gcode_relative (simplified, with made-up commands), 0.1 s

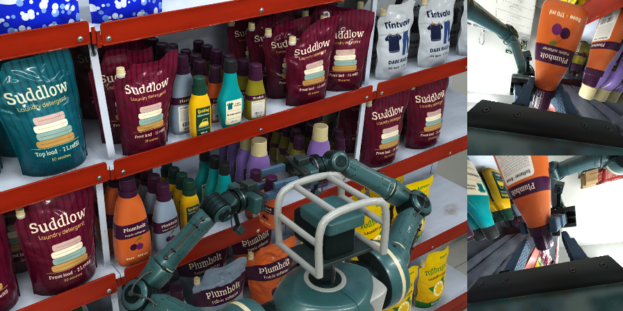R 357 -85 1244, 17 98 -5, -99 17 0, 64. L 359 -87 1210, 15 -98 -14, 99 15 0, 40. Base. Camera -830 854 2121, 73 -50 -47, -56 -83 0

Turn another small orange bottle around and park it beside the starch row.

T1 G91 G1 X-0.6 Y-4.1 Z0.0
T2 G91 G1 X-0.6 Y3.1 Z2.2 A0.0 B0.0 C0.0 S30.8
